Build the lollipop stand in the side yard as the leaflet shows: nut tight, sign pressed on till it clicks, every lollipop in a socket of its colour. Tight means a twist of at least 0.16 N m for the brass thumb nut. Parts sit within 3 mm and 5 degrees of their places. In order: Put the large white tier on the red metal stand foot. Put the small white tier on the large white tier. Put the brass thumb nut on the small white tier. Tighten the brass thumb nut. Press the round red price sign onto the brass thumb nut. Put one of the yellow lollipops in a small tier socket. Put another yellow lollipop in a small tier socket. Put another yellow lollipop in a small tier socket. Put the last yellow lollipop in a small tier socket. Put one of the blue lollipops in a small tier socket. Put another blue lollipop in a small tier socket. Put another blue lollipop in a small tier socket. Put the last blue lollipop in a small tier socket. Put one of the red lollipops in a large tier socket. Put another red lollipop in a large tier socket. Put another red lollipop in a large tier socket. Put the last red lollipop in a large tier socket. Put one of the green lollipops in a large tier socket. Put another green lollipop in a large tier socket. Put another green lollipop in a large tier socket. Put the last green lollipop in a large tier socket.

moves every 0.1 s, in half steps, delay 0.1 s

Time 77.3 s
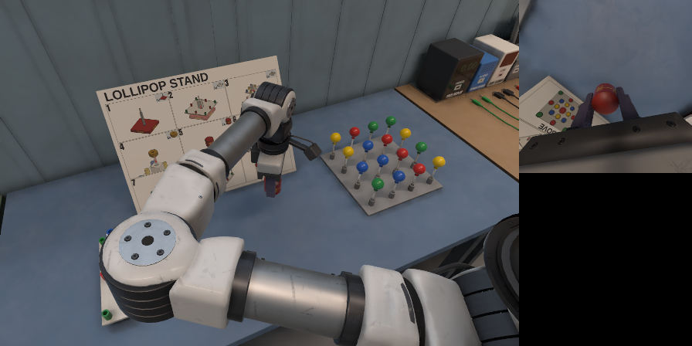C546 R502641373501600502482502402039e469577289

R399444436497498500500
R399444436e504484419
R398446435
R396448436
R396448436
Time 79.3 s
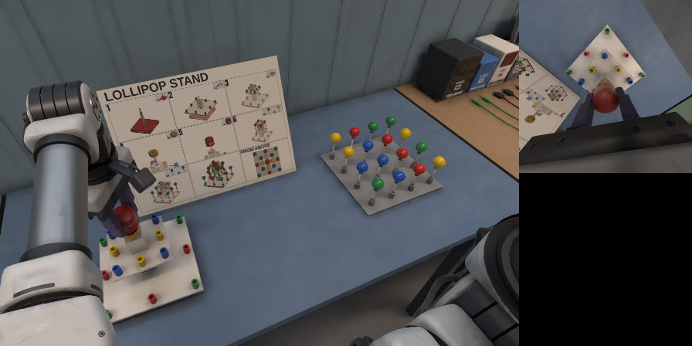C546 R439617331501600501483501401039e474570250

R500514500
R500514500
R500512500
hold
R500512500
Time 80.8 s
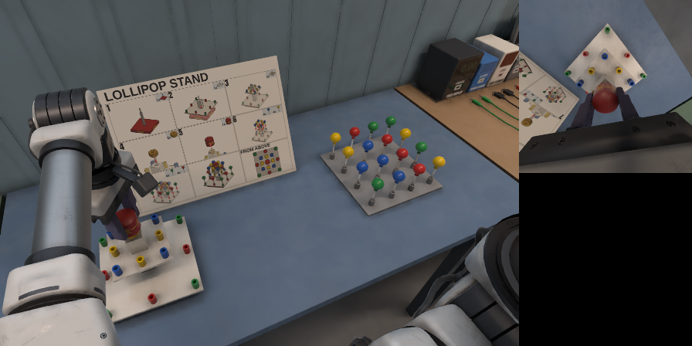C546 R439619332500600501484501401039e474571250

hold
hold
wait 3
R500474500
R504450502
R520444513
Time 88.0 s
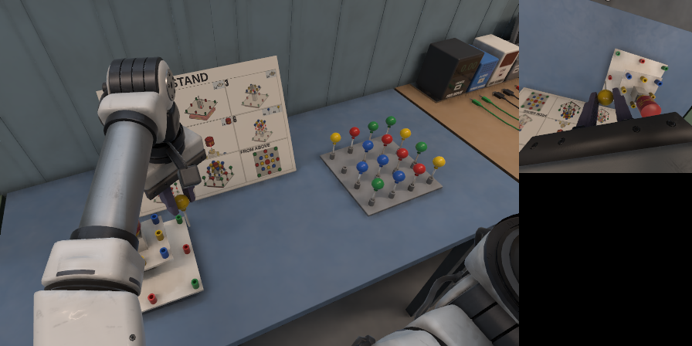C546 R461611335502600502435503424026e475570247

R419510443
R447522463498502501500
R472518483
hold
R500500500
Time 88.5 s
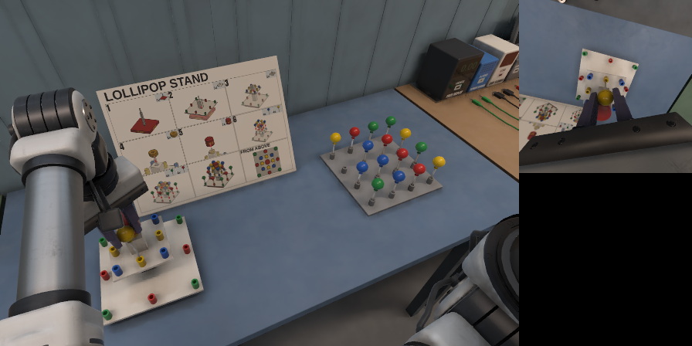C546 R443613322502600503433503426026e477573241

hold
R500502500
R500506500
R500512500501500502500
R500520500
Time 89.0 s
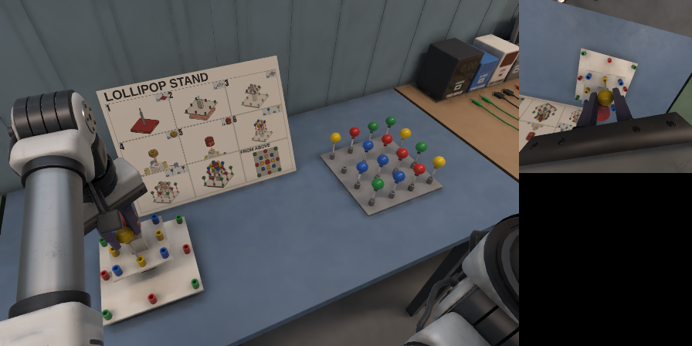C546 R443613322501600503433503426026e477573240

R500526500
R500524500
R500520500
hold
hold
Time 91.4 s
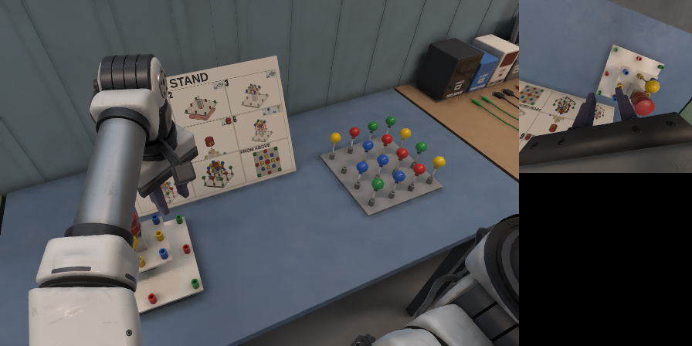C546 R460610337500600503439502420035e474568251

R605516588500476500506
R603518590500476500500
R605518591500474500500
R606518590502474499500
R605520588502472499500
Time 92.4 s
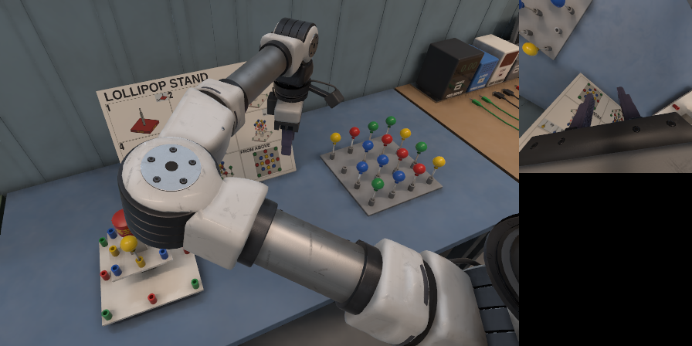C546 R512619384500600500479500402041e476562306

R602530588500482500500
R601534587502484499500
R595536581502486499500
R573538563
R547536542503496500500
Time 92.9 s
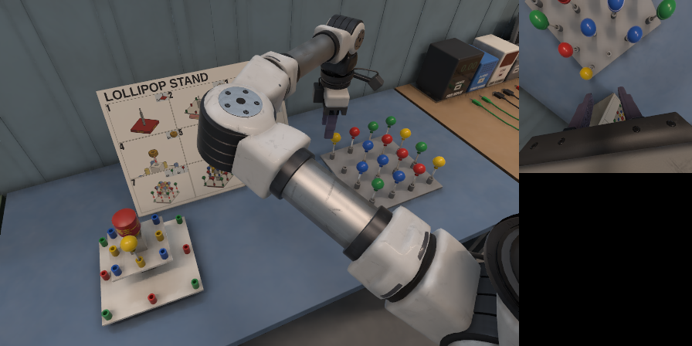C546 R541628408501600499498499400044e492565334

R521524521503498500500
hold
hold
hold
hold
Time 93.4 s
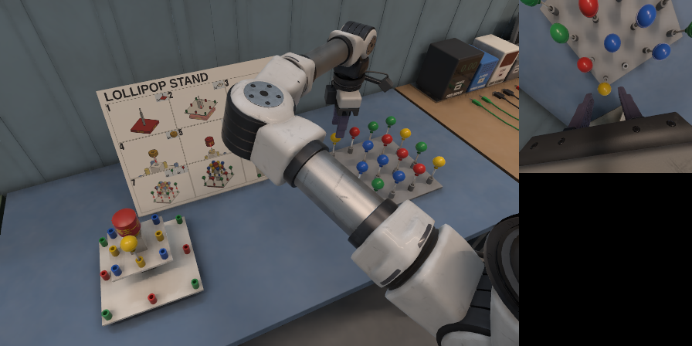C546 R547633414500600500500500400044e497568340

R500518500500500500497
R500534500500500500496
R500544500
R498540501
R500526500
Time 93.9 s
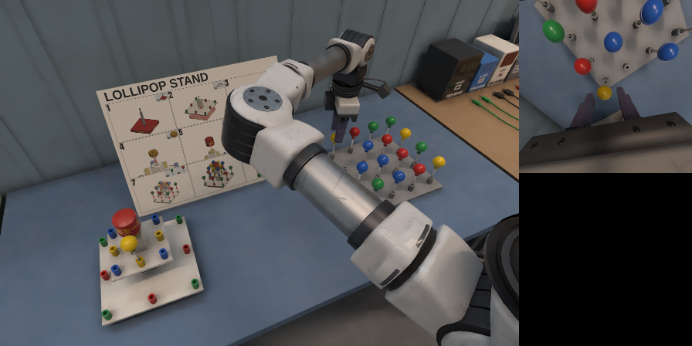C546 R547638414501600500500500400040e496571341

hold
hold
R500500500500500500483
hold
hold
hold
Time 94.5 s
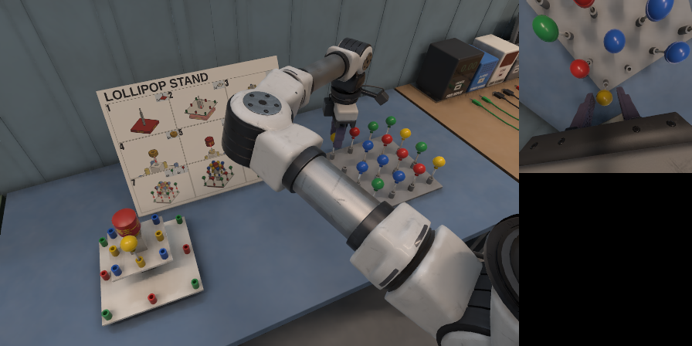C546 R547642414501600500500500400040e496573341

hold
hold
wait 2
R500480500
R496460498
R482456486
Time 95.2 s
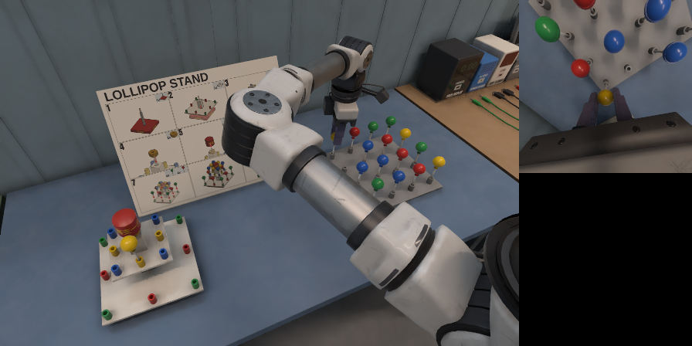C546 R547639414501600500500500400026e496572341

R461466469499498498500
R434472450499494498500
R413468435500492500500
R403468425500490500500
R401468422500490500500
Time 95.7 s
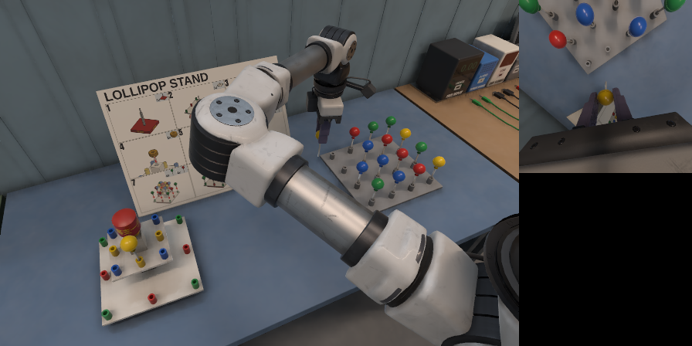C546 R535631405501600501503500400026e487566329

R401470422500488500500
R401470422500486500500
R401470422500484500500
R399468423500484500500
R399470423500486500500
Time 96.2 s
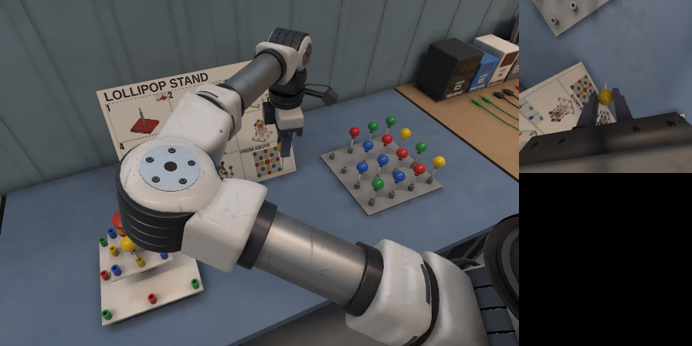C546 R508622383501600502516502401026e475562301

R401472422500484500500
R399472421500484500500
R398472422500484500500
R398474422500486500500
R399476423500486500500
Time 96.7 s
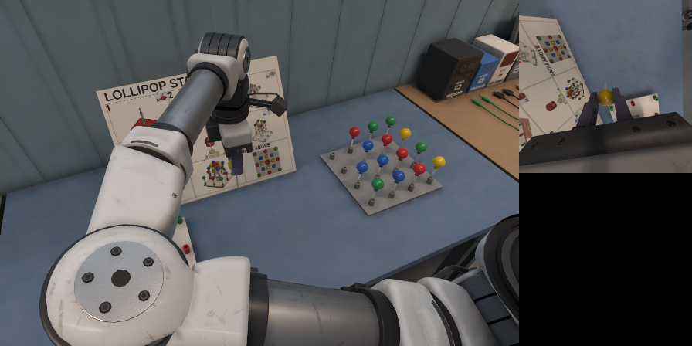C546 R482615362501600503529503404026e472560274

R398478422500486500500
R398480422500488500500
R401488422500490500500
R407496427500492500500
R428510444500494500500
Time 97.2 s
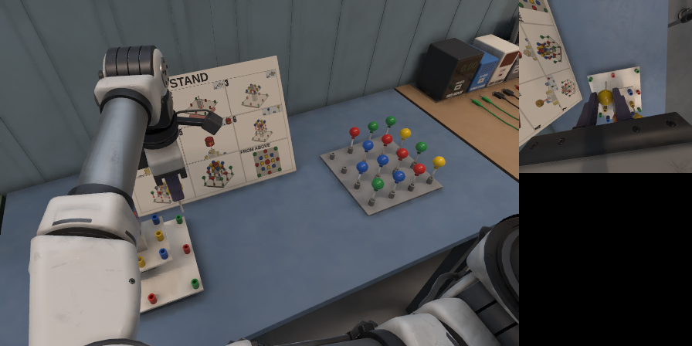C546 R460610344501600504538503407026e475561255

R452518464
R477516483
hold
hold
hold
hold
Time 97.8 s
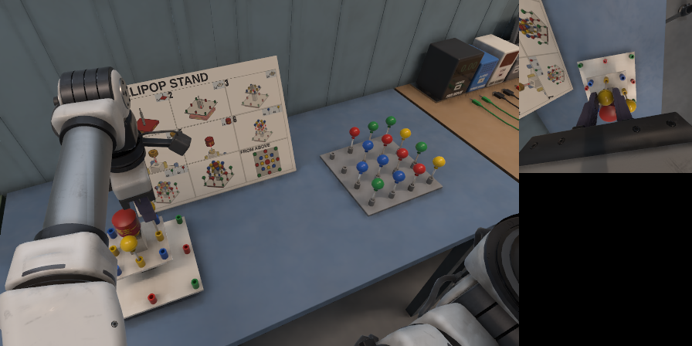C546 R449613335501600504540503409026e476564249

R502506499500500503500
R502512499
R502520499
R500526500
R499526498
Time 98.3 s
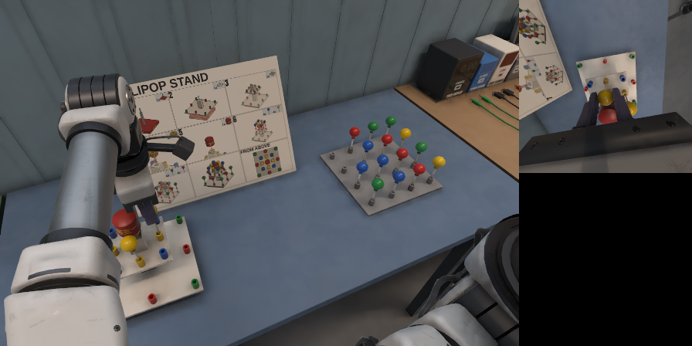C546 R449616335500600504540504408026e476564248

R500520500
hold
hold
R500500500
hold
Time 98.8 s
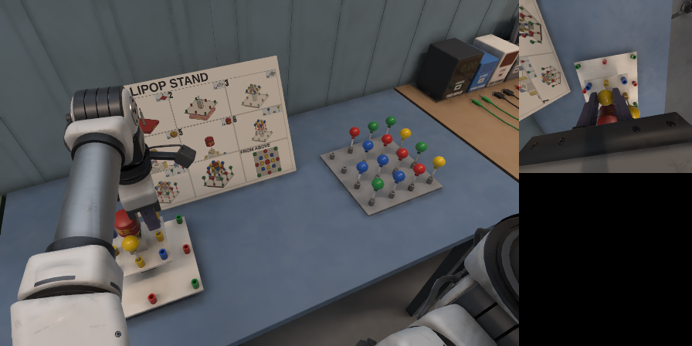C546 R449619335500600504540504409026e475566248

R500502500500500500514
R500500500500500500508
hold
hold
hold
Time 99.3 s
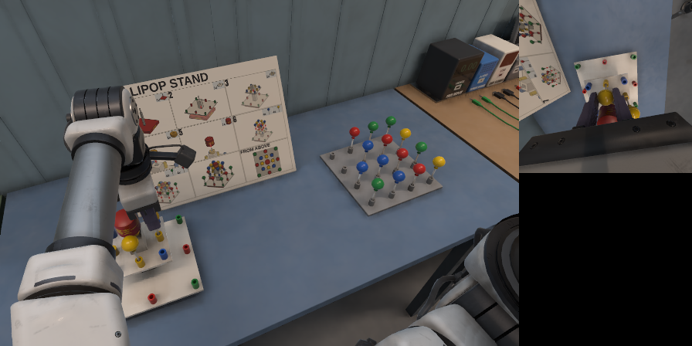C546 R449619335500600504540504409033e475566248

hold
hold
hold
hold
R500482500
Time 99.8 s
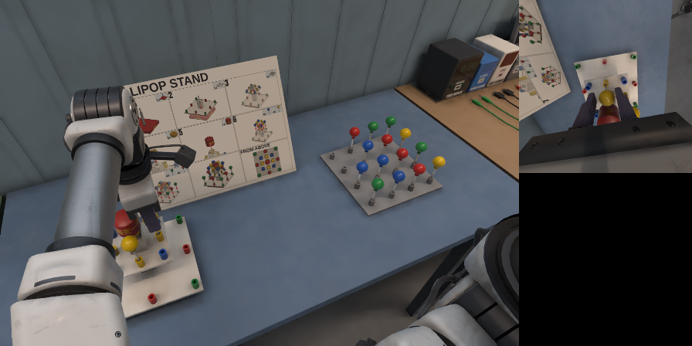C546 R449619335500600504540504409034e475566248

R507464502
R538462514500496500500
R575476526500494500500
R607490534500490500500
R621498541500486500500e503470523
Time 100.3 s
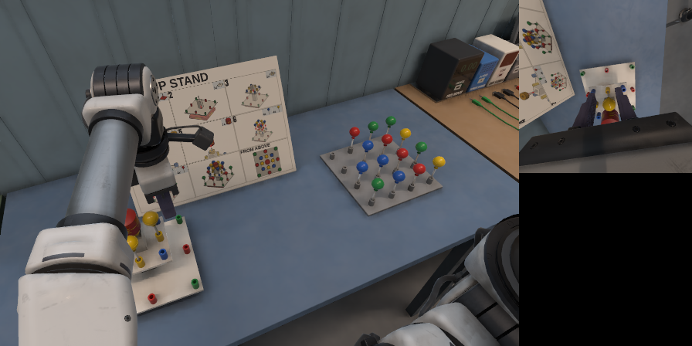C546 R459613339499600504543504410034e476562249

R628504543500482500500
R630508545499480498503
R631510544499478498500e486498558
R631510544500476497505e484508572
R630510545500474497500e489498581
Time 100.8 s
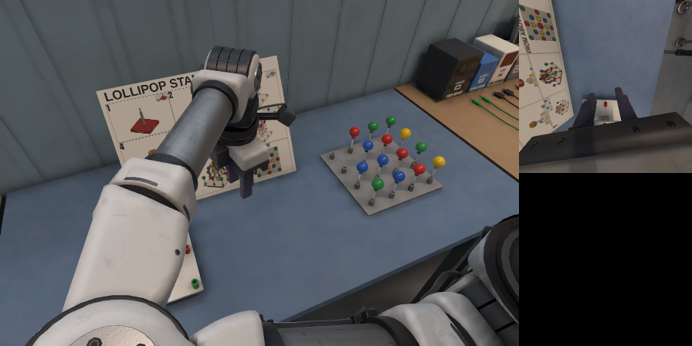C546 R488614349498600503556503417034e475556259

R628512543499474498500e490506596
R631512544499472498500e497504608
R631514544500472497503e505500612
R630514542500470497500e512510622
R628514543500470497500e523508626
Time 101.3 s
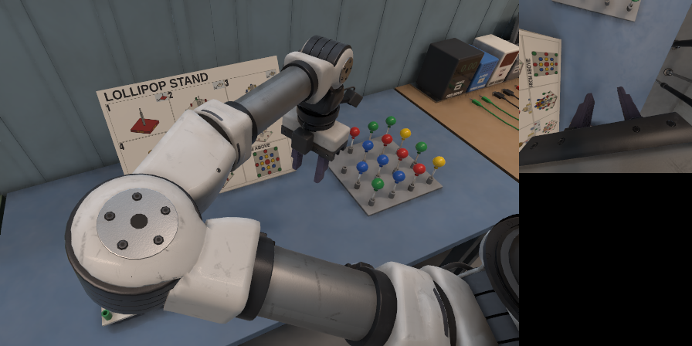C546 R524617361499600501575502434042e474556284

R628516543499470498500e538492627
R628514543499472498500e544510630
R630516542502472499500e554520630
R630518542502474499500
R628518543502476499500
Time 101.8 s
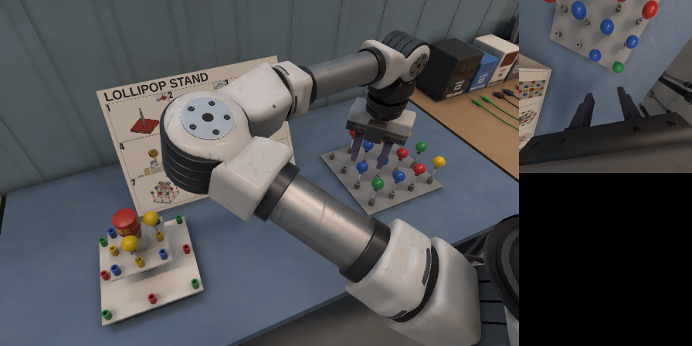C546 R556621373499600500590501455042e483559317

R630518542500476497500
R628520543500478497500
R625522543500480497500
R625524543502484499500
R617528539502488499500
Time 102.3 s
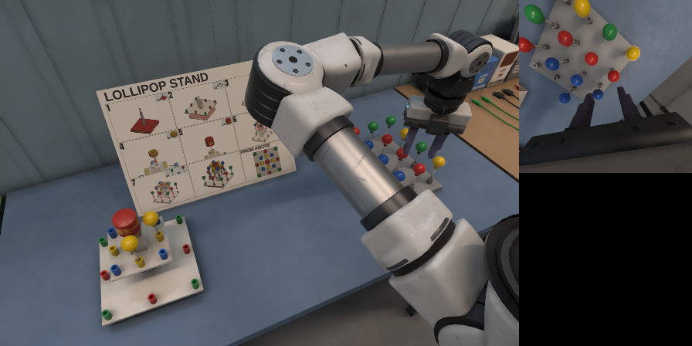C546 R588627384500600499596500473042e506558344

R591530531502492499500
R560530522502494499500
R530520513
hold
hold
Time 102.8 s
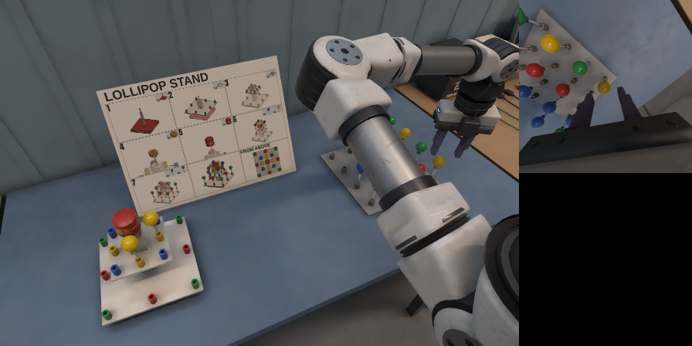C546 R606633390500600500598500479042e524562357

hold
hold
R498518501
R498536501498500501497
R498546501
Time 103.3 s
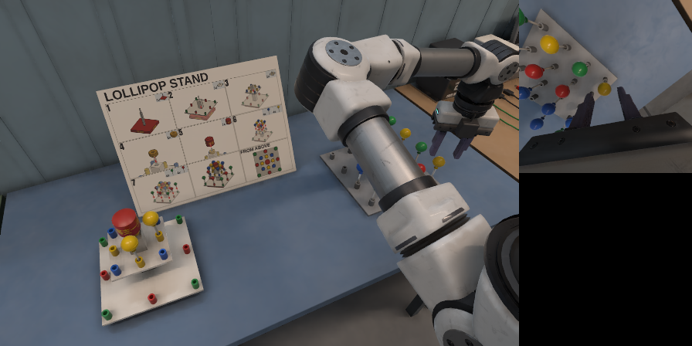C546 R606635390500600500598500479042e524562357

R498540501
R497524500
hold
R500500500
R500500500500500500483
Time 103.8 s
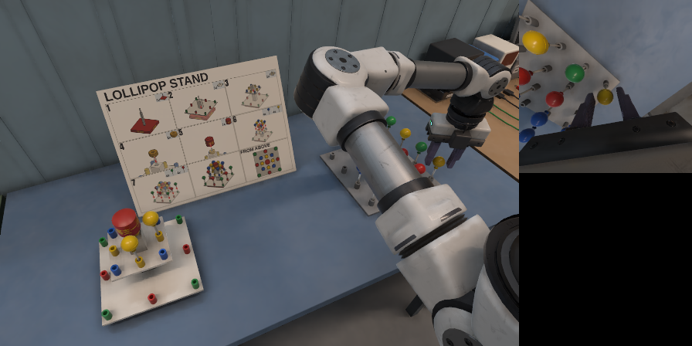C546 R605642390500600499598500479039e524566358

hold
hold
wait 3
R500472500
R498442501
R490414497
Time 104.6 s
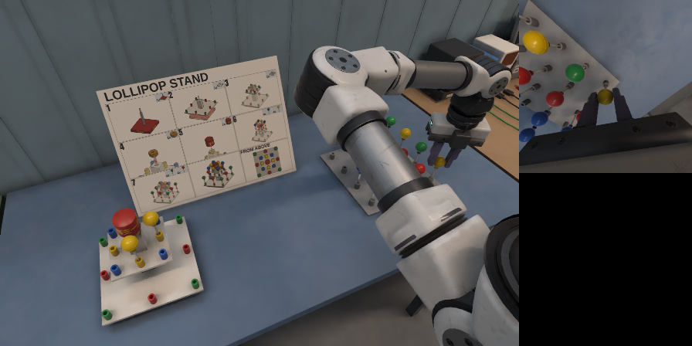C546 R605640390500600499598500479026e524565358

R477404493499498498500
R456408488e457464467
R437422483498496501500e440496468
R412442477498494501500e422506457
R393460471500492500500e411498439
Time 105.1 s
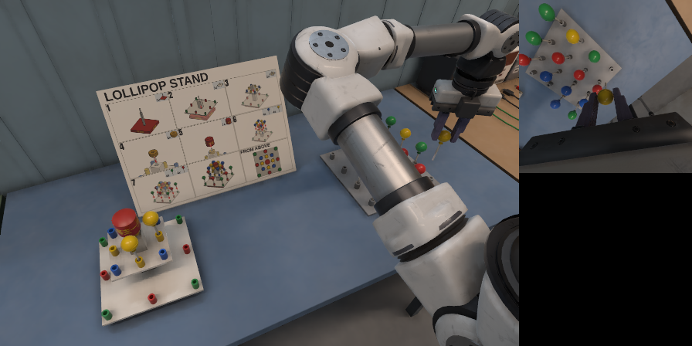C546 R597618388501600499598499480027e516557351

R379474469500490500500e403494423
R373486466501488502500e405500414
R369494466500488503500
R369496466498486501500
R371496465498484501500
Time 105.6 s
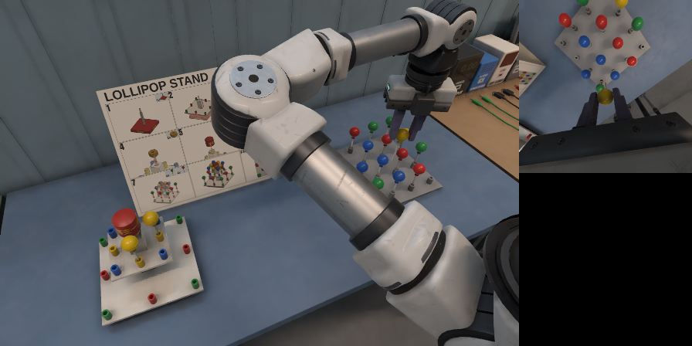C546 R571612380500600501599500488026e492557331

R371496465501484502500
R371496465501484502500
R371494465501484502500
R369494466501482502500e464506389
R371494465501482502500e472504391
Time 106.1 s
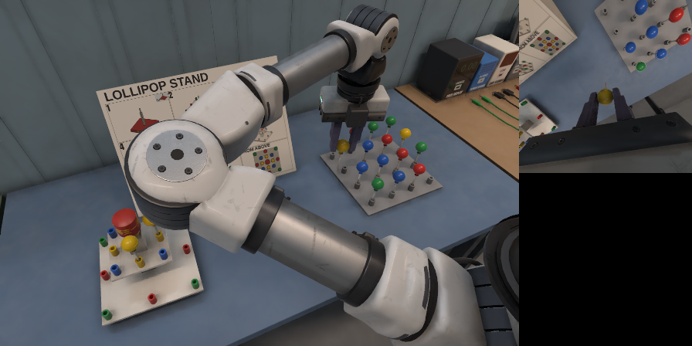C546 R538610371500600501600500502026e476560303

R371494465501482502500
R371496465500482503500
R371496465498482501500
R371496465500482500500
R371498465501484502500
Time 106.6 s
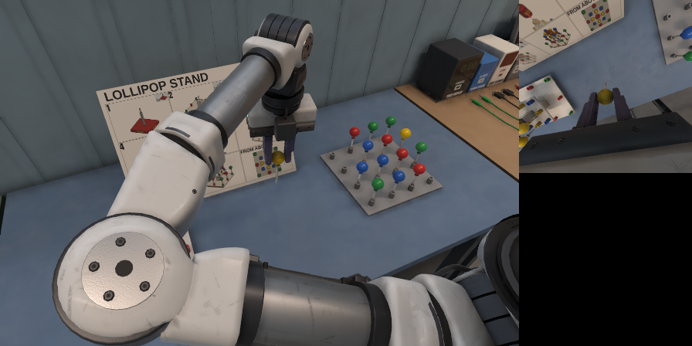C546 R502609361499600502598501519026e471562277

R371498465501484502500
R371498465500484503500
R371500465500486503500
R371502465501488502500
R372504467501488502500
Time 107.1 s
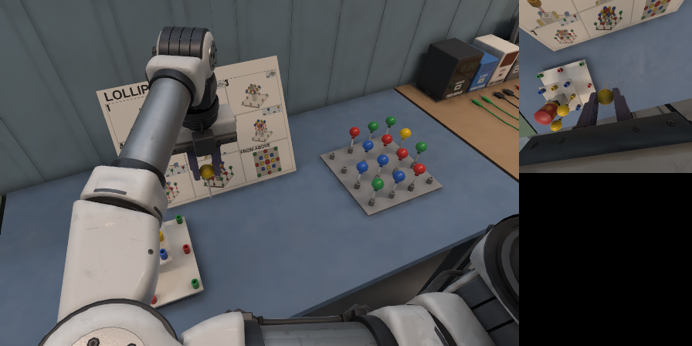C546 R470608351498600503595501532026e472565262

R373506466501490502500
R382512467500492503500e498518494
R407518473
R435522484500496503500
R468514494
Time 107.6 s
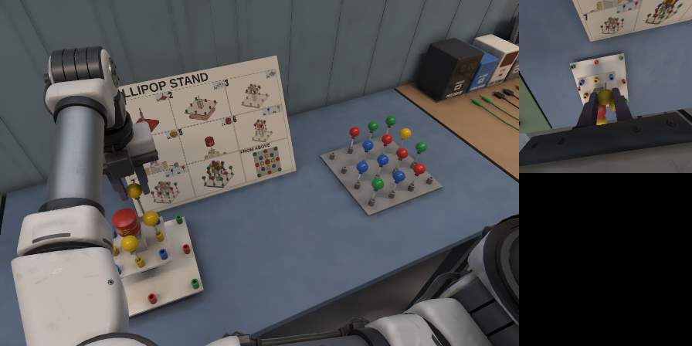C546 R442610343498600503592501540026e472570259

hold
hold
R500500500
hold
R499506498
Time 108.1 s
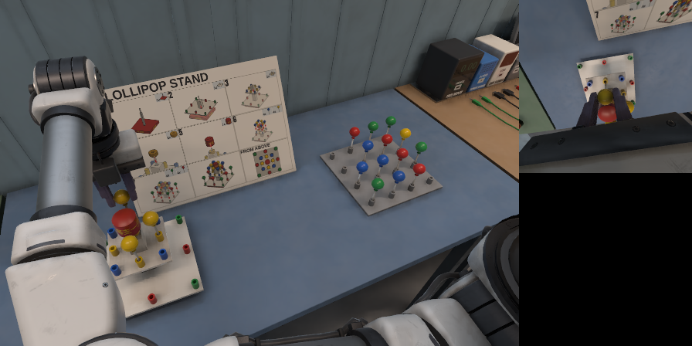C546 R436613341497600503591502541026e471570259

R499512498500500497500
R500522500
R500526500
R500524500
R500520500
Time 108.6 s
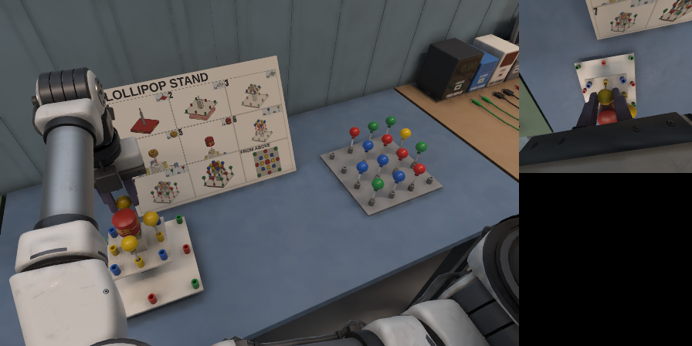C546 R436617341498600503591501541026e471572258

R500512500
hold
hold
R500500500500502500515
R500500500498502501508
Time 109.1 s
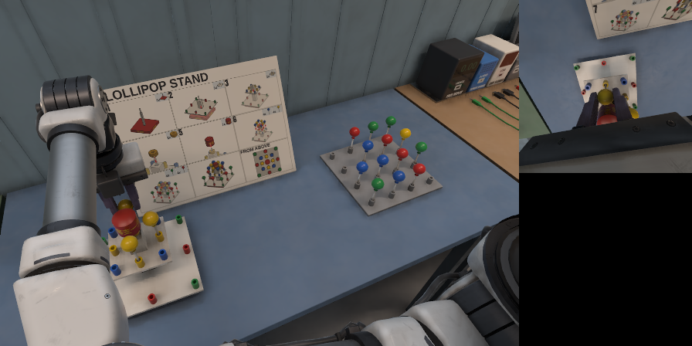C546 R436619341498600503591501541026e471574258

hold
hold
hold
hold
hold
